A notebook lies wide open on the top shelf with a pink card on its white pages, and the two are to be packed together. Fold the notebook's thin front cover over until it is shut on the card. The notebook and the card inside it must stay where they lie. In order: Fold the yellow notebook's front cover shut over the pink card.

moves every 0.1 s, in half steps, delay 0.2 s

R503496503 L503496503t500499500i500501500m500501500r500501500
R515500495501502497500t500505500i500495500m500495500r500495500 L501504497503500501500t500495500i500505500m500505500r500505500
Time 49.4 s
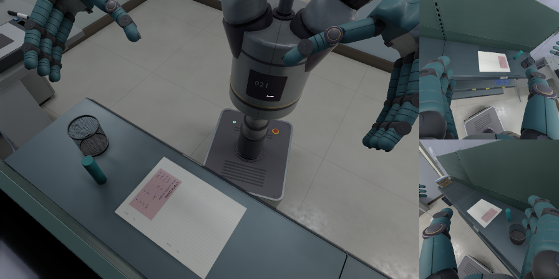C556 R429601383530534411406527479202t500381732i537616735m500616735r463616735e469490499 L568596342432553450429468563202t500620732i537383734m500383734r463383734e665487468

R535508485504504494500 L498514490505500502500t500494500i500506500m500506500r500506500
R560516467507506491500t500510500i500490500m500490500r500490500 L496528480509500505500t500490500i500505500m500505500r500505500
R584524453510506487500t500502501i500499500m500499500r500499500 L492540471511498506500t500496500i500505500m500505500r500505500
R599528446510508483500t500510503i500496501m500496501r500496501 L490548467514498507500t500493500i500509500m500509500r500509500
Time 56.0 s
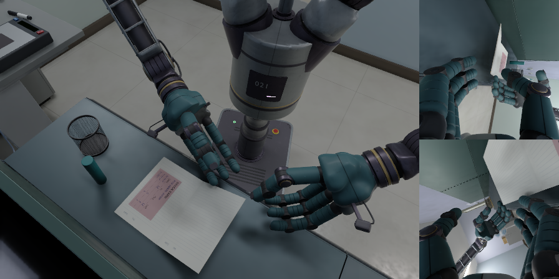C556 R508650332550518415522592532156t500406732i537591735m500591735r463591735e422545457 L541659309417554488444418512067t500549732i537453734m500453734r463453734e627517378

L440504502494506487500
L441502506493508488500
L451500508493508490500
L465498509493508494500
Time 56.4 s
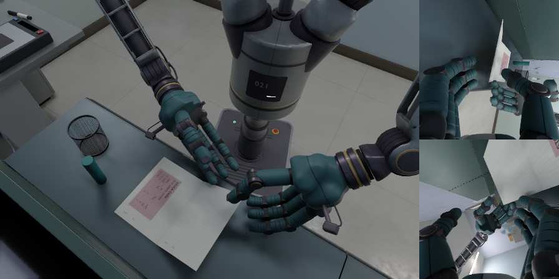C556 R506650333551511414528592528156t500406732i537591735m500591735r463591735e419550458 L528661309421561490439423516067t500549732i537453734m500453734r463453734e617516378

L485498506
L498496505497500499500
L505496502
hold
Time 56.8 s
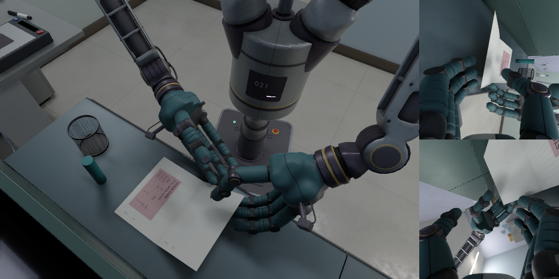C556 R506650333551511415528592528156t500406732i537591735m500591735r463591735e419550458 L519661310424564492436427522067t500549732i537453734m500453734r463453734e612516379

hold
hold
R504498500 L504496500
hold
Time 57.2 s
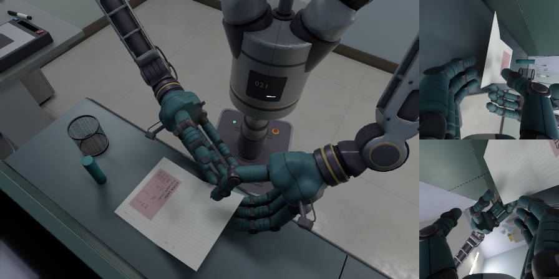C556 R506650333551511415527592528156t500406732i537591735m500591735r463591735e419550458 L519661310424564491435427522068t500549732i537453734m500453734r463453734e612515379

R504496500 L505496502
hold
hold
R504496505
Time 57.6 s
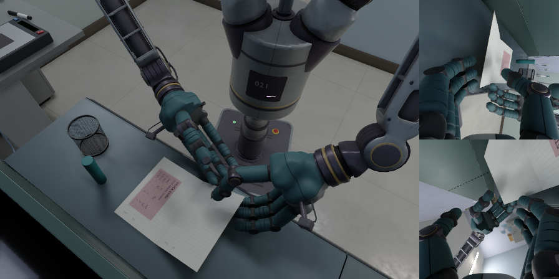C556 R506650333551511415527592528156t500406732i537591735m500591735r463591735e419550458 L520661310424564491435427522068t500549732i537453734m500453734r463453734e612515379

R511496515 L499494503497504499500
R516496526 L493488505495506498500e484500503
R503494527497498508500 L489482509490508498500e482494508
R484490524496496515500t500503500i500498500m500498500r500498500 L484480513487512495500e485490511
R464486522492494527500t500505500i500495500m500496500r500496500 L478478514482514495500e487488510
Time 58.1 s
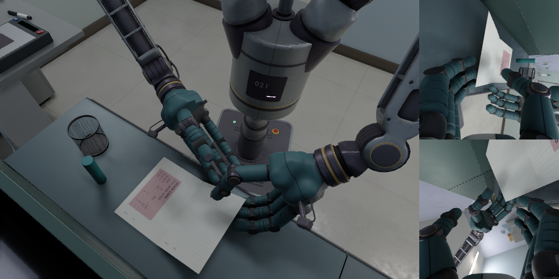C556 R507650335551511414527592528156t500406732i537591735m500591735r463591735e419550459 L519661311424565492435428525068t500549732i537453734m500453734r463453734e611515380

R453486523491494534500t500507500i500493500m500493500r500493500 L475476513481518495500
R450486520490492537500t500503500i500501500m500501500r500501500 L476476515479518496500
R451486519492492536500t500505500i500498500m500498500r500498500 L476476515479520496500
R454484515492492536500t500498500i500498500m500498500r500498500 L476476515479520496500
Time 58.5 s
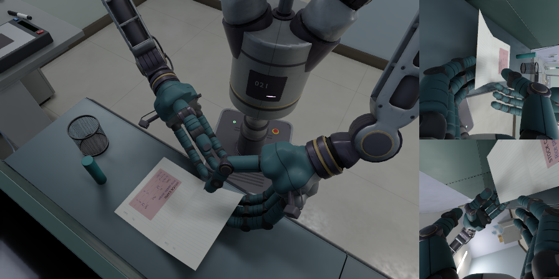C556 R501648340551516415510597524148t500410732i537587735m500587735r463587735e421541464 L515657313426566491436433539068t500549732i537453734m500453734r463453734e609512383

R456486515490492537500t500504500i500491500m500491500r500491500 L476476515480520498500
R457488512490492537500t500509500i500488500m500488500r500488500 L476478515478518499500
R456488510490492537500t500511500i500488500m500488500r500488500 L478480514478518501500t500503500i500497500m500497500r500497500
R458488509491492539500i500488500m500488500r500488500e520468520 L480482513478518501500
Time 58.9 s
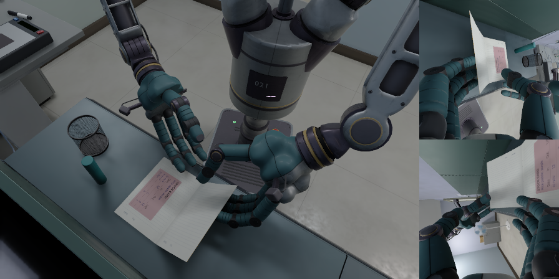C556 R492646343551523417487597519145t500412732i537585735m500585735r463585735e427529470 L510653315426567492440442555068t500549732i537453734m500453734r463453734e608509386

R458490509491492539500t500506500i500488500m500488500r500488500 L480484513478520501500
R460490509492492536500t500506500i500488500m500488500r500488500 L479486516478520501500t500505500i500496500m500496500r500496500
R460490509492492536500t500508499i500488500m500488500r500488500 L478488514478518501500i500496500m500496500r500496500
R462492508490492537500t500509500i500488500m500488500r500488500 L478492514478518501500
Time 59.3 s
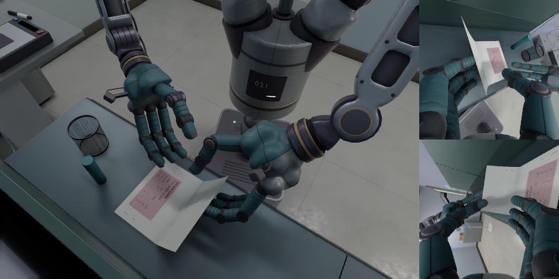C556 R483645345548530418460591510121t500422732i537570735m500570735r463570735e432522474 L505650318426566491449452571072t500551732i537451734m500451734r463451734e609508387

R464494507490492537500t500510500i500488500m500488500r500488500 L476492515478518501500
R464494507492492536500t500512500i500489500m500489500r500489500 L477492517479518502500
R466494508492492536500t500512500i500495500m500495500r500495500 L477492517479518502500
R469496509490492537500t500512500i500496500m500496500r500496500 L479494516477518503500
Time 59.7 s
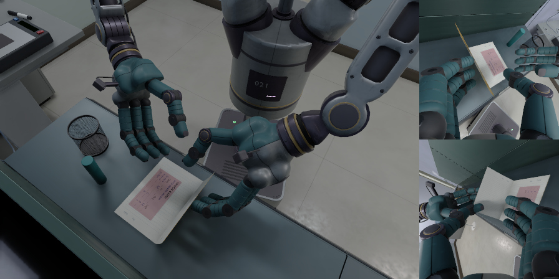C556 R473644347544538419434575500094t500431732i537554735m500554735r463554735e436516477 L499649321424565491461466586079t500555732i537447734m500448734r463448734e609508387

R471498508490492537500t500512500 L479496516477518503500
R471500508492492536500t500505499i500495499m500495499r500495499 L480498515477516503500
R471500508492492536500t500513497i500492498m500492498r500492498 L479498518477516503500
R474502509490492537500t500503500i500501500m500501500r500501500 L482500519477516503500
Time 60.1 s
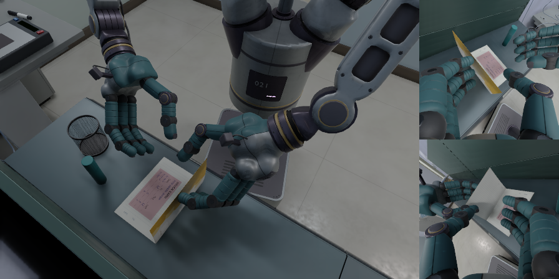C556 R465644348538543418417555490074t500445732i537547735m500548735r463548735e439512479 L493648323422563491473481594080t500555732i537447734m500447734r463447734e610509385

R476504510489492535500t500508499i500498500m500498500r500498500 L483502516477516503500e493514488
R480506509491492534500t500498501i500504501m500504501r500504501 L483506516477516503500
R480506509492492536500 L481508517476516504500
R482506508490492537500 L483508516476516504500
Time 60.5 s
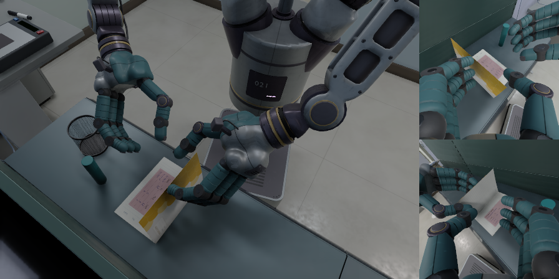C556 R459645350533546418408534482063t500452731i537544734m500544734r463544734e441510481 L489648326421560490484494598080t500555732i537447734m500447734r463447734e610511384

R484508509490490537500 L487510515476514504500
R489512509490490537500 L486512517476514504500
R492514508490490537500 L484514518476512504500
R493516505489492535500 L486514517474512505500
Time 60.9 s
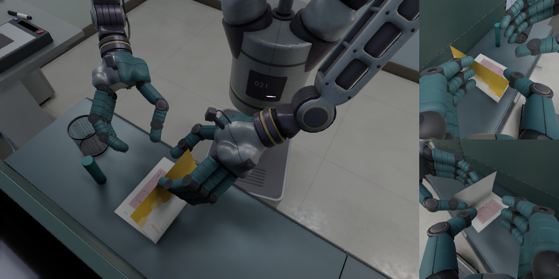C556 R454648351525548416404504473067t500451731i537546734m500546734r463546734e441510481 L484651329418556489496514599080t500555732i537447734m500447734r463447734e609514381

R494516502489492535500 L487516516473510503500
R498520501489490535500 L487514516474512500500
R503522497490490537500 L487512515476512500500
R505526491490490537500e475532472 L490510513475512498500
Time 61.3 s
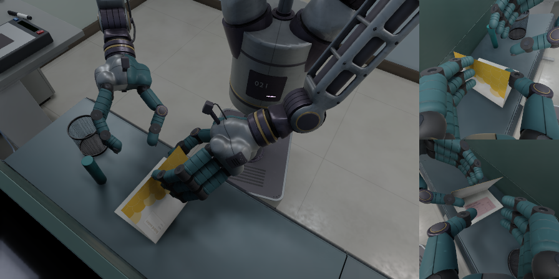C556 R452652352519547414408477468067t500451732i537546734m500546734r463546734e439512480 L481655332415552486504532595080t500555732i537447734m500447734r463447734e605517379

R509528485489492535500 L492508512474512496500
R510532478489492535500 L491504510474514496500
R514532472489490535500 L491504510476512495500
R516528471490492528500 L492504508481510497500
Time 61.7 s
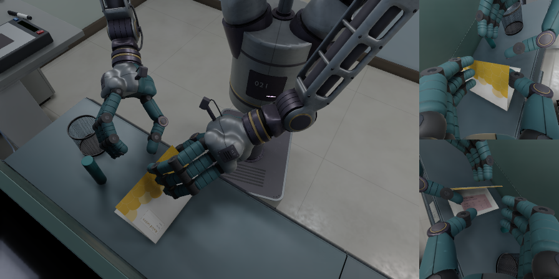C556 R452657350514544411420452464067t500451732i537546734m500546734r463546734e435518474 L478657334415550485513549586080t500555732i537447734m500447734r463447734e599518379

R513520475494496520500 L498502505486508497500
R508510488498498510500 L500500504
R505500496500500504500
R503494503 L503496503500500500500
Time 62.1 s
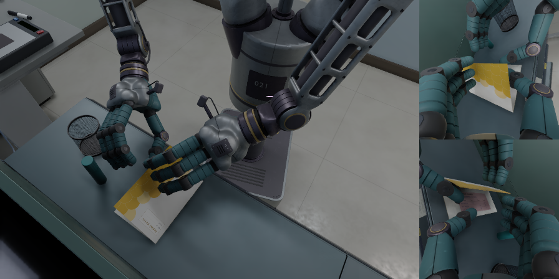C556 R453664344510539409434434464067t500451732i537546734m500546734r463546734e431526465 L476659335415550484521560577080t500555732i537447734m500447734r463447734e595518380

hold
L504498505
R504498498501496502500 L505510517497502497500
R506498498501492506500 L509520531495504493500
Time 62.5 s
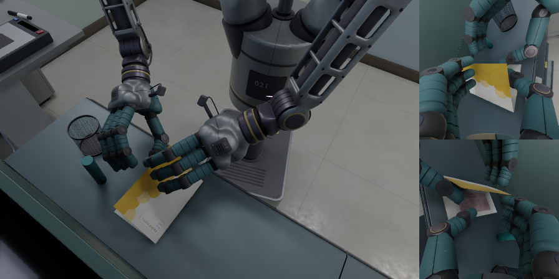C556 R454664343510539409435433464067t500451732i537546734m500546734r463546734e431527464 L476659336415550484522561576080t500555732i537447734m500447734r463447734e595518380

R507498497500484515500 L516516537493504490500
R508498499501478522500 L526504535493506490500
R506498499500474526500 L535486520493506490500
R502498504500474526500e500498504 L539476505493506490500
